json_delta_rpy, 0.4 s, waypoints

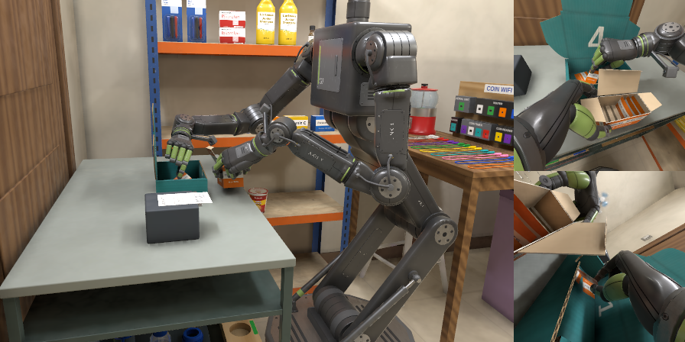R 533 -29 53, 29 50 -82, -12 87 48, 0, tips 17 35 125, 17 56 125, 6 45 63, -10 43 56, -22 42 51. L 381 0 64, -2 -67 -75, -100 -1 3, 54, tips 15 -12 124, 24 -80 126, 6 -81 125, -10 -43 56, -22 -42 51. Base. Camera 593 1127 372, -24 -94 -26, -97 24 2

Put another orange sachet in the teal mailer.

{"right": {"position": {"x": -0.1, "y": -0.1, "z": 0.6}, "rotation": {"roll": 0.0, "pitch": -0.1, "yaw": 0.0}, "grip": 0.07, "thumb": {"thumb_x": -1.0, "thumb_y": -5.0, "thumb_z": -1.0}, "index": {"index_x": -1.1, "index_y": 6.4, "index_z": -0.1}, "middle": {"middle_x": 0.0, "middle_y": -1.4, "middle_z": 9.1}, "ring": {"ring_x": 0.1, "ring_y": -2.7, "ring_z": 5.7}, "little": {"little_x": 0.0, "little_y": -2.4, "little_z": 4.2}}, "left": {"position": {"x": 0.0, "y": -0.3, "z": 0.0}, "grip": 0.41, "thumb": {"thumb_x": 0.6, "thumb_y": -18.8, "thumb_z": -2.7}, "index": {"index_x": 0.1, "index_y": 7.4, "index_z": -0.9}, "middle": {"middle_x": -1.0, "middle_y": 8.9, "middle_z": -2.0}, "ring": {"ring_x": -0.1, "ring_y": 0.2, "ring_z": 0.3}, "little": {"little_x": 0.6, "little_y": 0.8, "little_z": 0.6}}, "base": {"forward": 0.1, "left": -0.1, "turn_left": 0.0}}
